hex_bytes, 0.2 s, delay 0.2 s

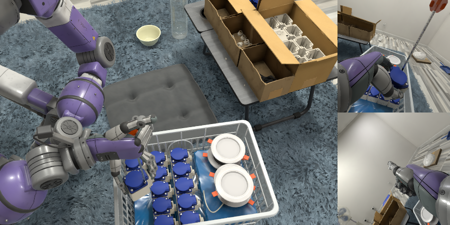R -68 524 378, 51 -3 86, 86 -2 -51, 0, tips 66 94 80, 22 41 68, 5 39 66, -12 38 64. L -111 776 332, 42 62 -66, -85 1 -53, 64, tips 15 -5 125, 21 -80 125, 3 -88 125, -13 -83 121. Camera 1166, -4 82 58, 100 4 0

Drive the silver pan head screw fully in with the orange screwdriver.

800800800800800800FFF8008008008008008008008008008008008008027FF80A8008008007E2800800800800800800800800800800800800
